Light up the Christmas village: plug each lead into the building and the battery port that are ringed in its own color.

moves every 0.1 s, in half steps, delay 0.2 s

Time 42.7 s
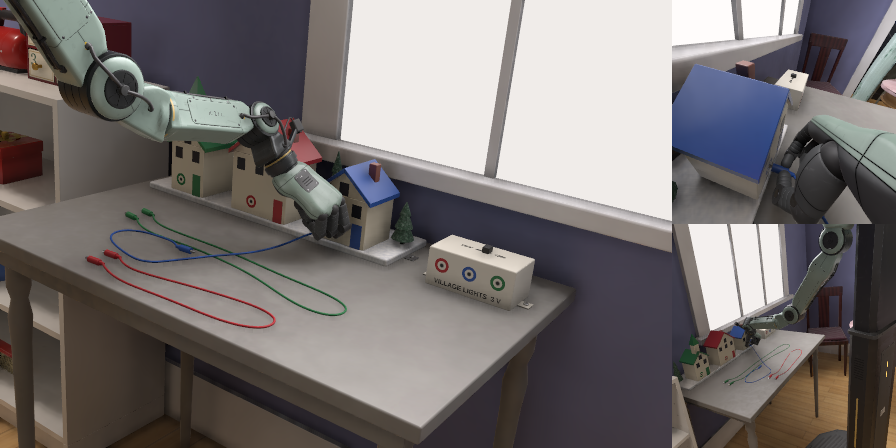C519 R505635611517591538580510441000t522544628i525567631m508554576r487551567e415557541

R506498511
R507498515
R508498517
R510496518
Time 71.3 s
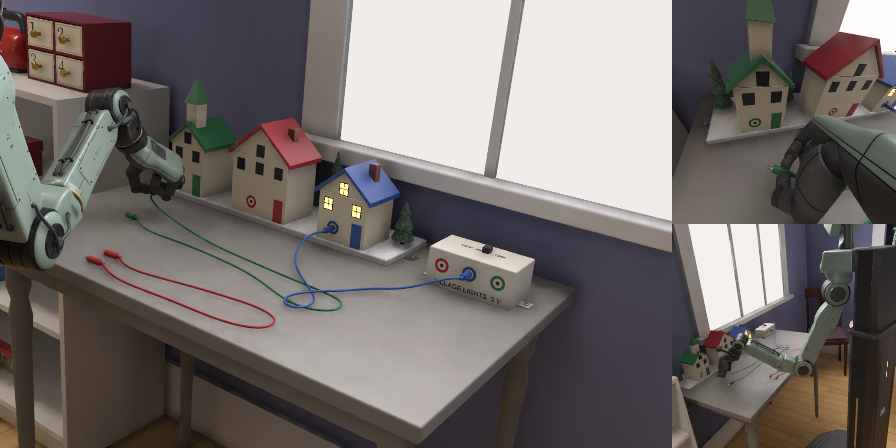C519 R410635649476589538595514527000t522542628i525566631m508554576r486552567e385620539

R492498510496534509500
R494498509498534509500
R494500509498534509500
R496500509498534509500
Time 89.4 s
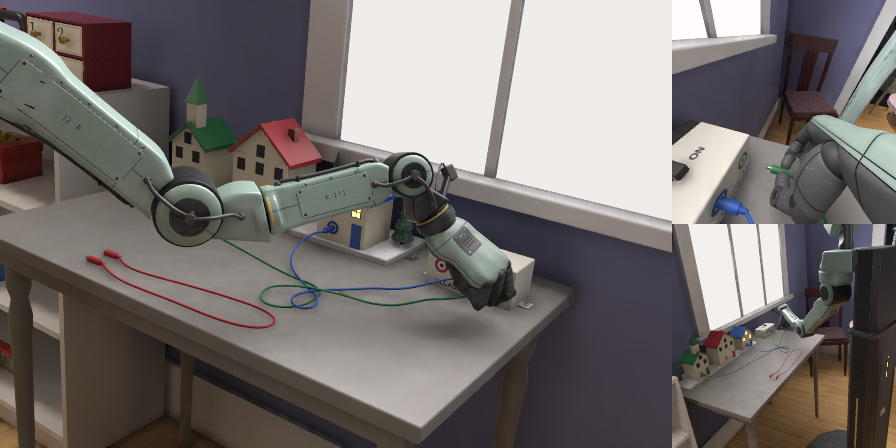C519 R572635547521590538576509436000t524541629i525566631m508554576r486552568e452595518

R515500521502496498500
R515500521502496498500
R514498520502496500500
R511498516
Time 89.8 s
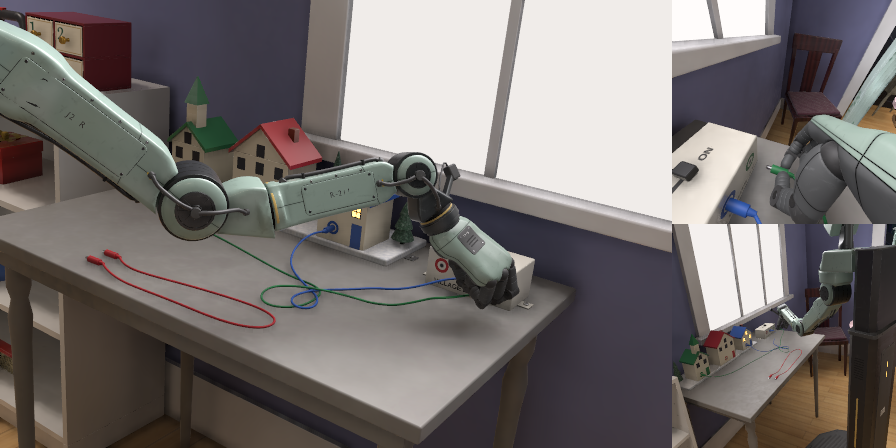C519 R574635551520590538578509438000t524541629i525566631m508554576r486552568e454593520

R509500512500498498500
R506500511
R504500509500500500500
R504498509
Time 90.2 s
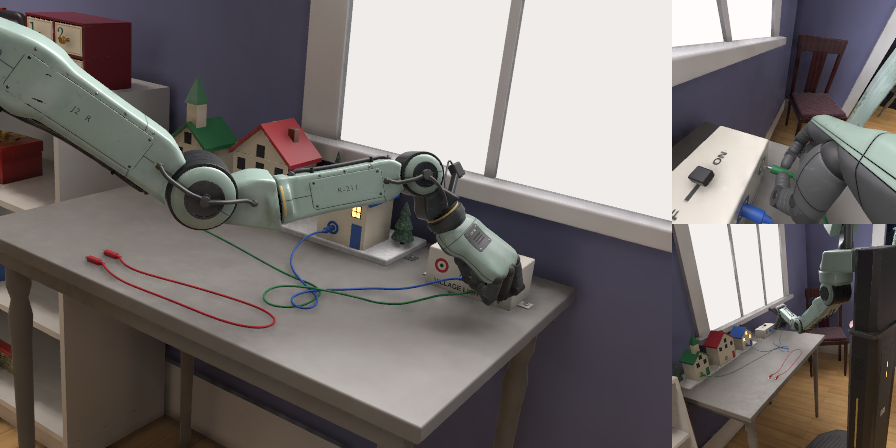C519 R576635554520590539579509440000t524541629i525566631m508554576r486552568e457589521

hold
hold
Rt501506498i501495497
Rt501505499i501496498
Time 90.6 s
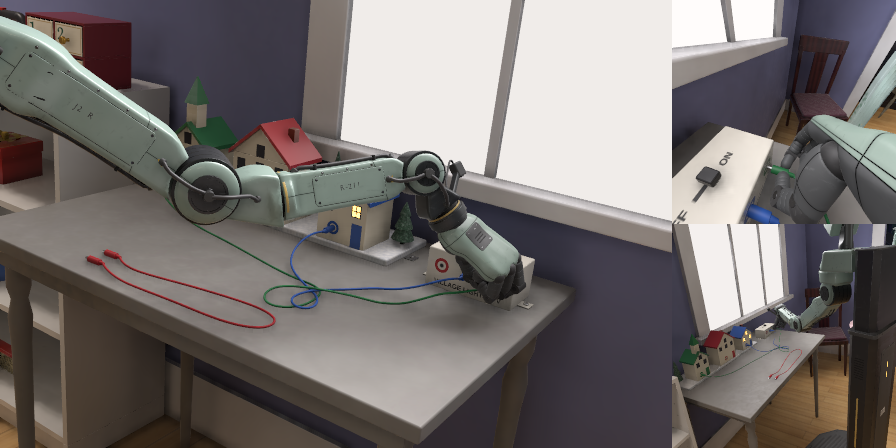C519 R577635556520590539579509440000t523541628i525566631m508554576r486552568e457587522

Rt501506498i501495497m500500501r500499501
Rt501510496i502491495m500499502
R502500502t502515492i503486491
R503500505t502512494i502489493m500500499r500500499
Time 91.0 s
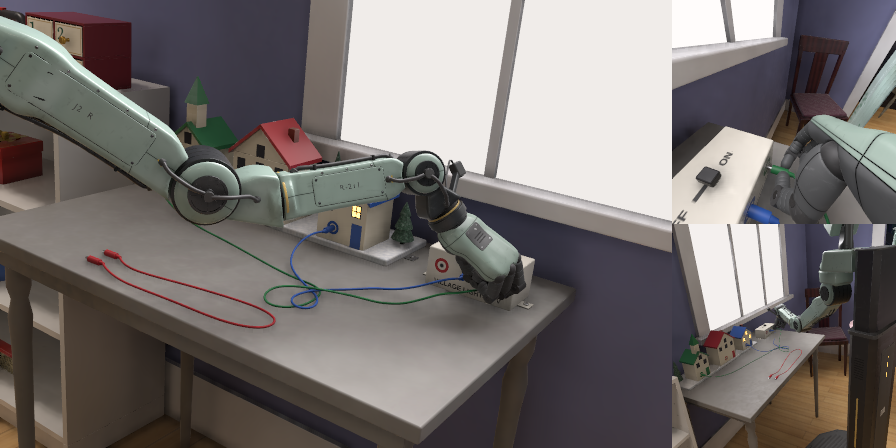C519 R577635556520590540579509440000t523541629i525566631m508554577r486551569e457588522

R506500509t502514493i502487492
R506500511t503516492i504484491
R507498515t503518491i502481488
R504500518t506520489i499479485
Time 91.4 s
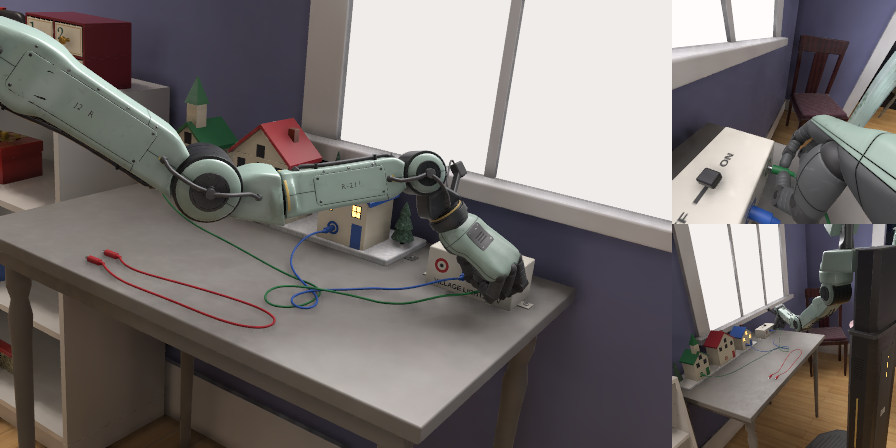C519 R578635556520590539579509439000t521543628i531566632m508554576r486551568e458586523

R507498515t506523487i505477483
R509498514t505524485
R510496516
hold
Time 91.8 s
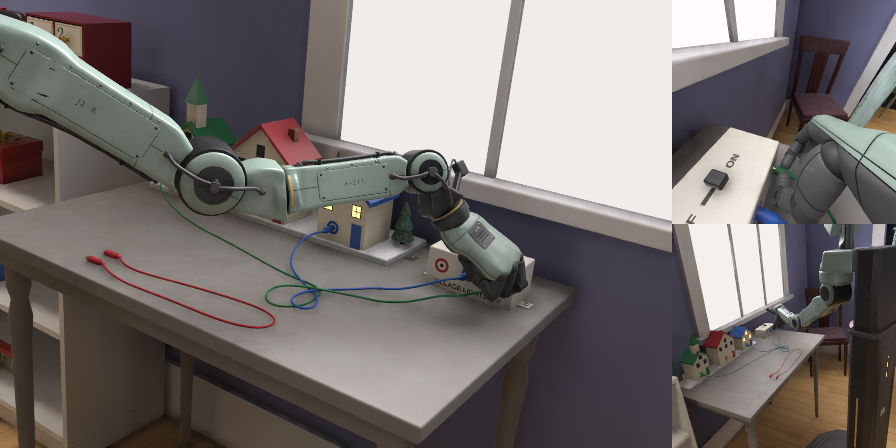C519 R579635558520590539579509440000t522542629i525566632m508554576r486551568e459584524

hold
Rt504523486
hold
R504498509
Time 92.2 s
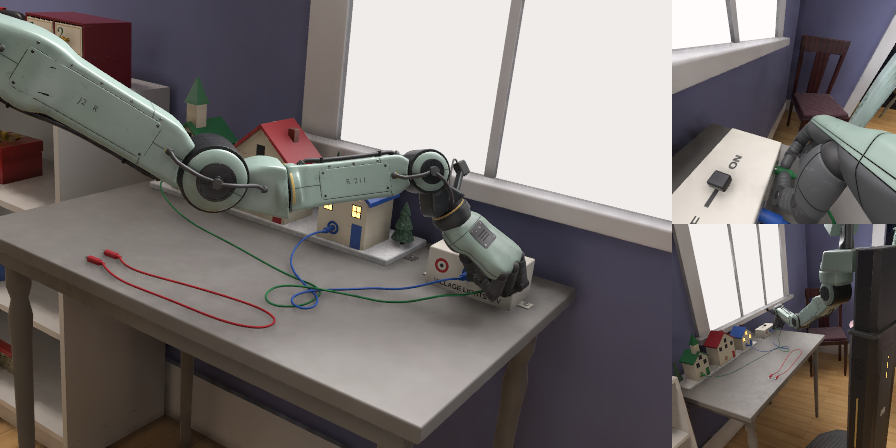C519 R579635559520590539579509440000t522543628i525566632m508554576r486551568e460583524

R501498504
R498498500
R498500498
hold
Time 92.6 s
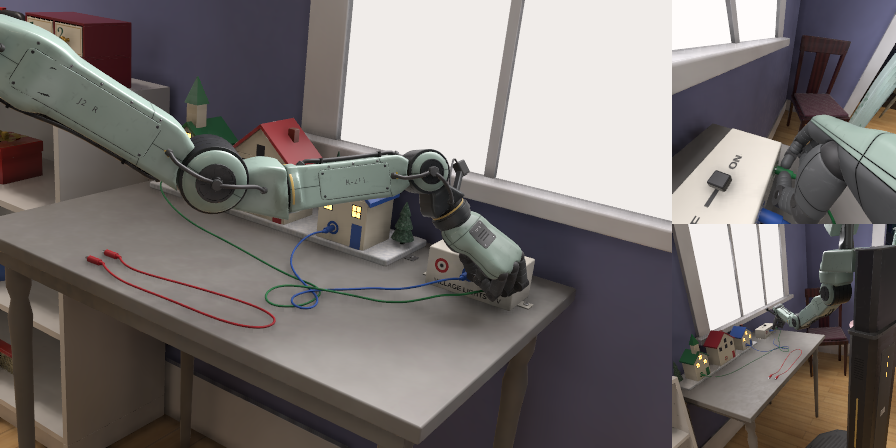C519 R579635559520590539579509440000t522543628i525566632m508554576r486551568e459584524

hold
R498500502t502512494i503487493
Rt500501500i500499500
R498500502502498498500t499499500i498500500
R498502500504494497500i496501499
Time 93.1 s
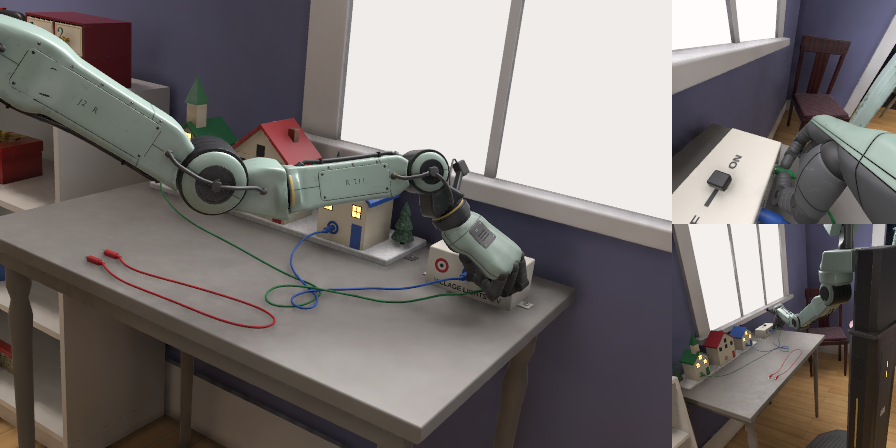C519 R579635558520590539579509440000t522543629i526566632m508554576r486551568e459584524

R495506495505492497500t500498500i499501499
R494506491505494497500t500498500i500501499
R496504493504496497500t500494500i499505500m500500501r500500501
Rt501492501i499508499m500499506r500498505
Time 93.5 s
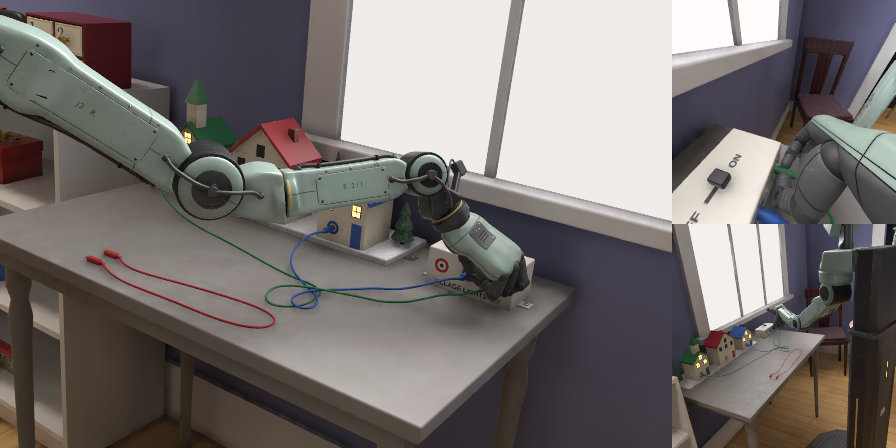C519 R578635558520588543582509443001t522541629i524569632m508554576r486551568e457588521

R500500500t500495500i499507499m500500507r500497508
Rt501500500i500503499m500500507r500498508
Ri500499500m500500507r500499506
Rm500499506r500500504
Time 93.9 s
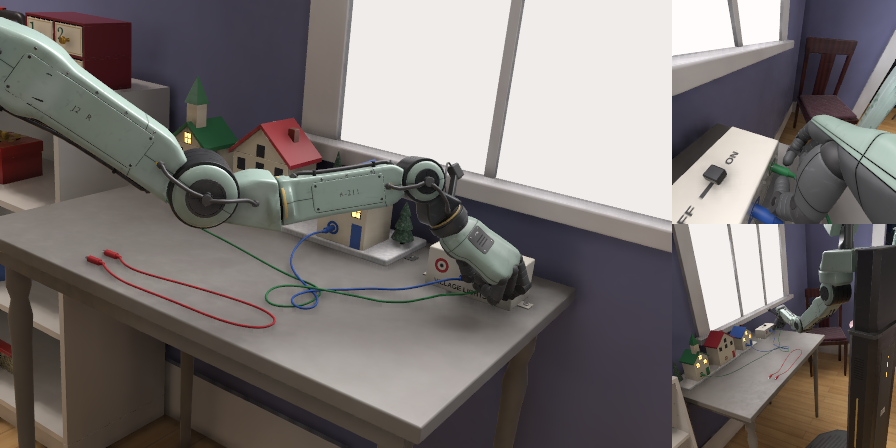C519 R578636558520587544583509444011t522535629i523576631m508553582r487549574e457588521

Rt500501500r500500503
Rt500504500i501496500
Ri501495500
Rt500504500i501494500
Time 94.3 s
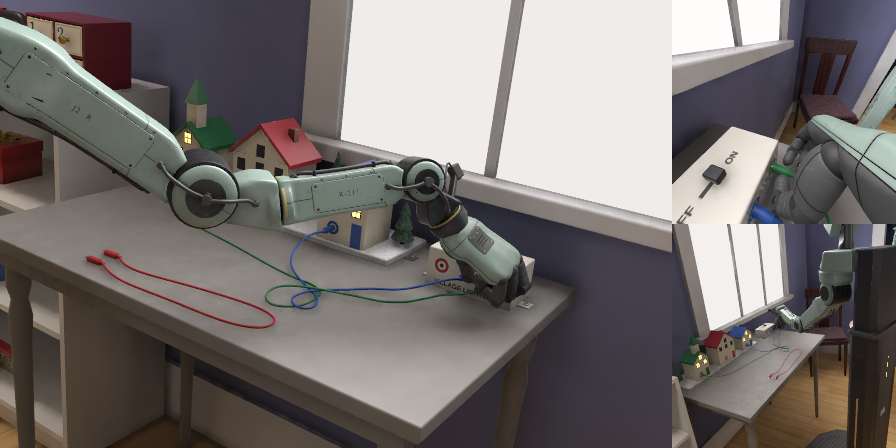C519 R578636558520587544583509444008t523537629i524575631m508552589r486548580e457588521

Ri500495500
Rt499499500i500495500
Ri500499499
Rt500502498i501497498m500500499r500500499
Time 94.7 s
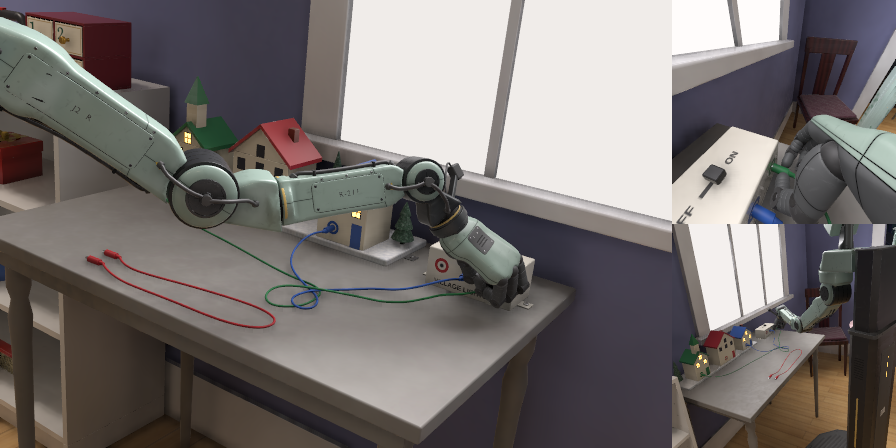C519 R578636557520587544583509444001t523540629i524568631m508552589r486548580e457588521

R498500500t501506497i501494496m500500496r500500496
Rt501509496i501492495
Rm500500496r500500496
Rt501508497i502492496m500500496r500500497
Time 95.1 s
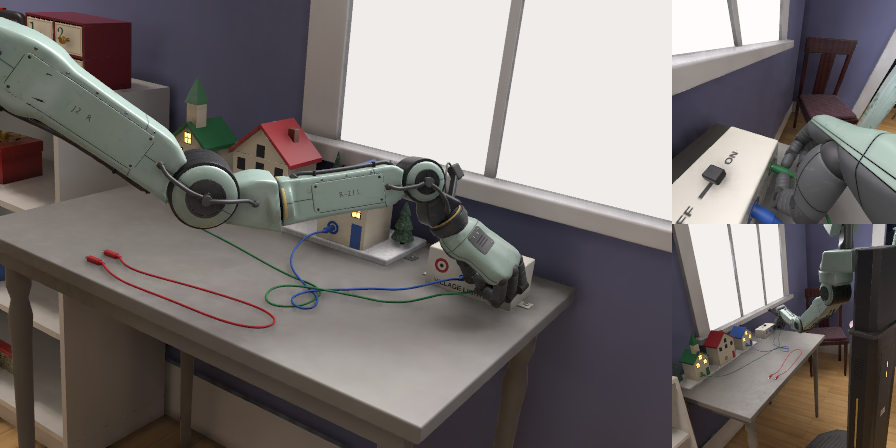C519 R578636557520588544583509444000t523541628i525567630m508552586r486548577e457589521

Rm500500496r500500497
Rm500500496r500501497
Rt500507497i501491496m500500496r500501497
Rt500510496i501489494m500500496r500501497
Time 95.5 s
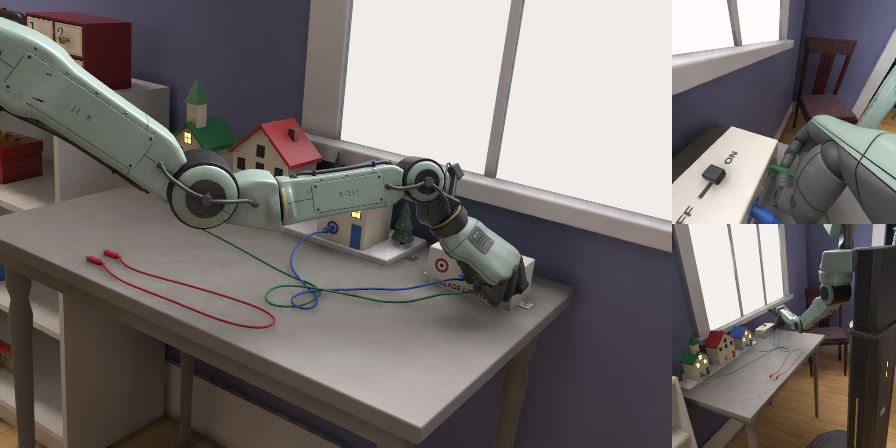C519 R578636557520588544582509444000t523542628i526567630m508552581r486549573e457589521

R500498502495502505500t502517491i503482489m500501498r500501497
R498496502489502508500t503522487i505478485m500501498
R501494504491500506500r500501498
R502496508t503523487i505477484m500501499r500502498
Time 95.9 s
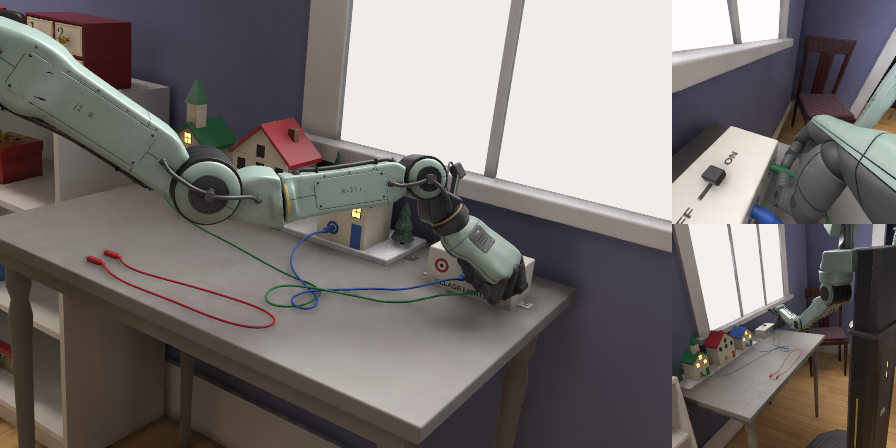C519 R578636557518590540582509443000t522543628i525566631m508553577r486550569e459586522

R504496509
R504496511
R507498515500500498500m500500499
R508498517
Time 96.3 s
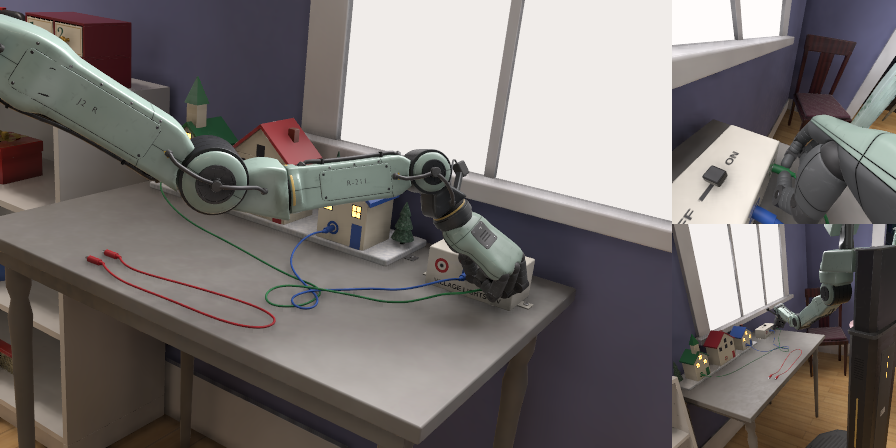C519 R578635557517591539581510443000t521543628i525566631m508554576r486552567e460584523

hold
R505496513
R505496515
hold
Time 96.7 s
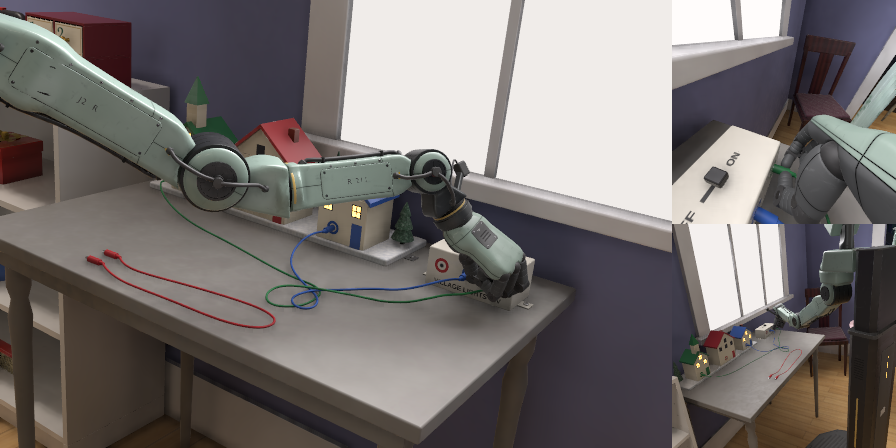C519 R579636558517591538581509442000t520543628i525566631m508554575r486552567e460583524

R503496514
R500498508
R496498501
R496498499
hold
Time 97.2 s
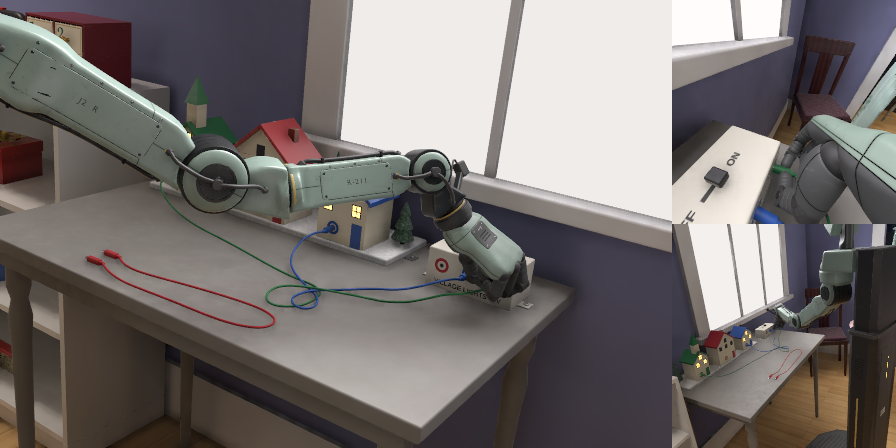C519 R579636558517591539581509442000t521543628i525566631m508554575r486552567e459584523

hold
R498500502t502512495i502487493
R498498502t499500500i500499500
R493484493t500499500i500501500
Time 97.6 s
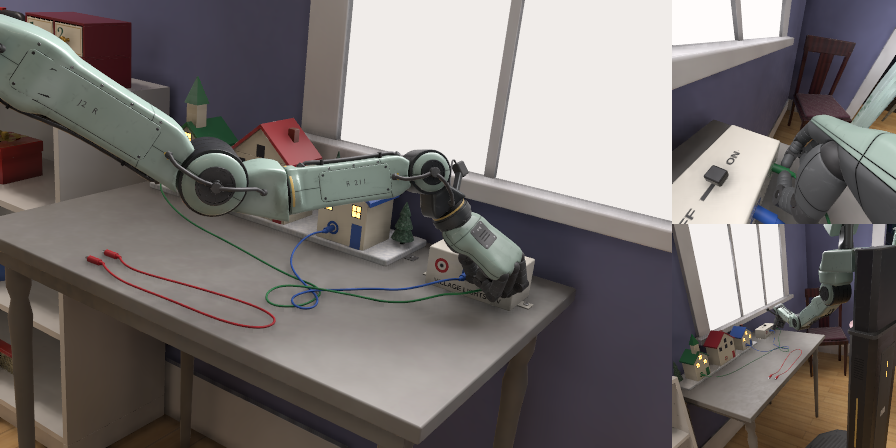C519 R578636558517591539581509442000t521543628i525566631m508554575r486552567e459584523

R484470483
R474460464t500499499i500501499
R462458455t500497500i500504500m500499503r500499503
R443470463t500494500i499507500m500498508r500499506
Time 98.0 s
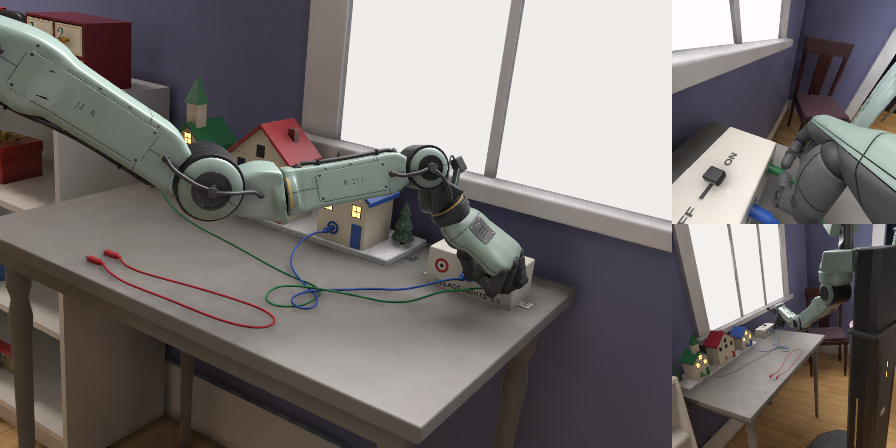C519 R576631555518591538581509443000t521542628i524568631m508554575r486552567e456589521

R430484478t501496501m500499510r500499506
R417494493t501498500m500499508r500499506
R402498508t501500500m500500506r500498505
R391502518r500498505
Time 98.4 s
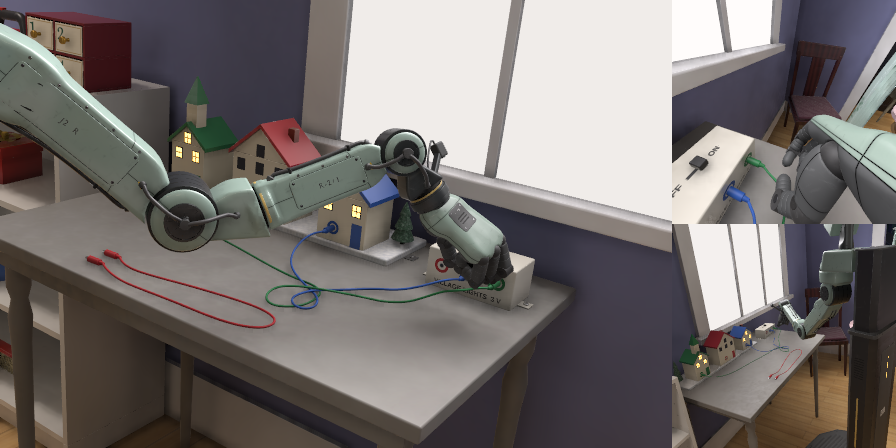C519 R563625548518590539581508442007t522537629i524574631m508552584r486551573e445602517

R391506525
R391506525m499501501
R391506525r500500501
R391506525
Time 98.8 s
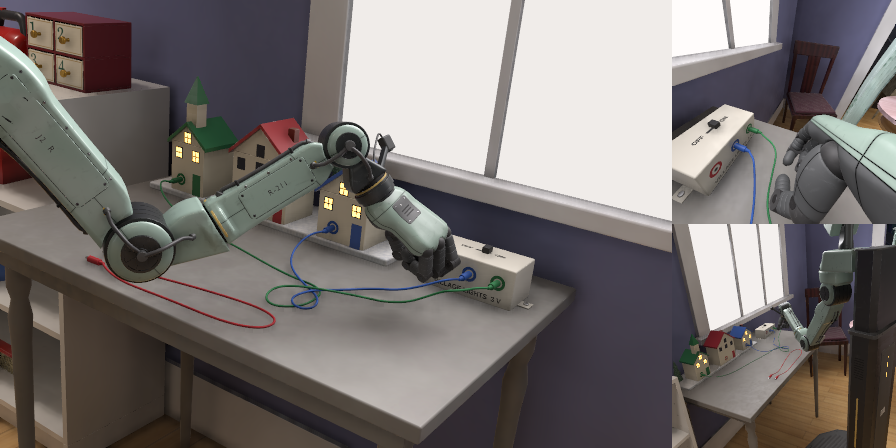C519 R543625551518590539581508442007t522538628i524575631m508552588r487549579e433611517

R391506525m500500501
R397506523500494502500
R408506521500484502500
R420504517501474504500
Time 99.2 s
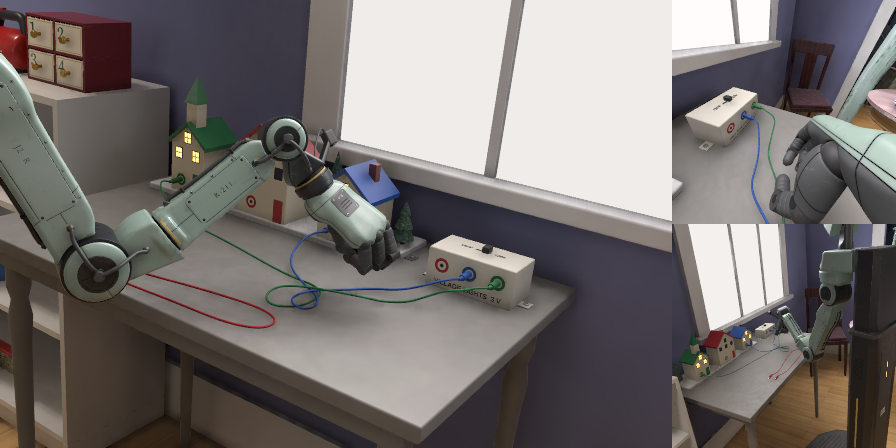C519 R516627557518590539582508443007t522538628i524575631m508552589r487549579e412621515

R429504515501466504500
R436504515500462502500
R438502515502460502500
R437502513502460502500
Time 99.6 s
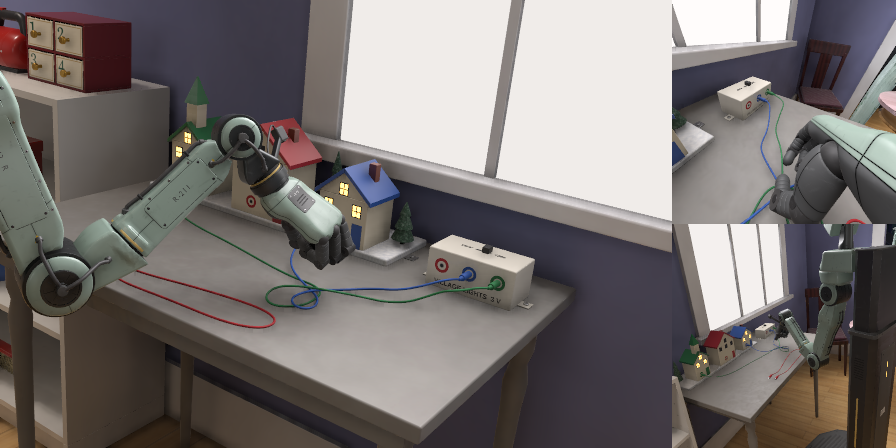C519 R499627561509591541591509460007t522538628i524575631m508552590r487549580e402625510

R437504513500460502500
R436504515500460502500
R436502515502460502500
R437504513501462504500
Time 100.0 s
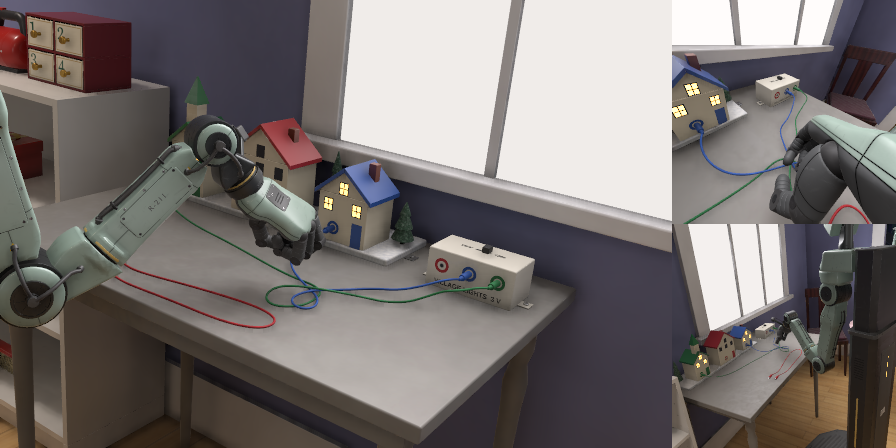C519 R484628564496590542599509489007t522538628i524575631m508552590r487549580e395627505

R437502511501462504500
R437502511500460502500
R437502509500460502500
R437502509500462502500
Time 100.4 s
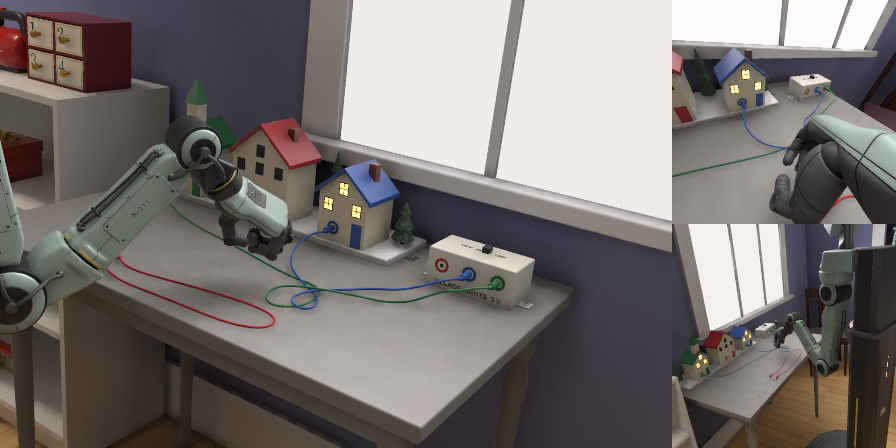C519 R470628566483590540598511518007t522538628i524575631m508552590r487549580e389628502

R436502507500462502500
R436504505501462504500
R435502503501462504500
R435502503500462502500
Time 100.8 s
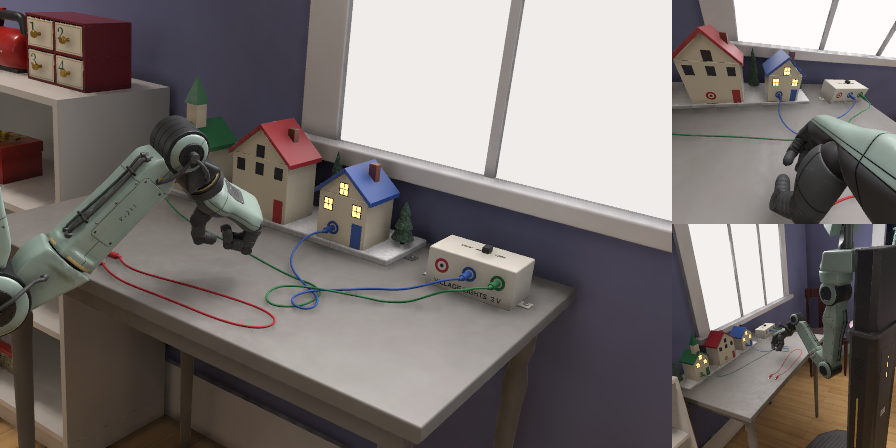C519 R455629568472590533588511546007t522538628i524575631m508552590r487549580e385629500

R435504503500460502500
R435502503500460502500
R435502503501462504500
R435504503499462504500
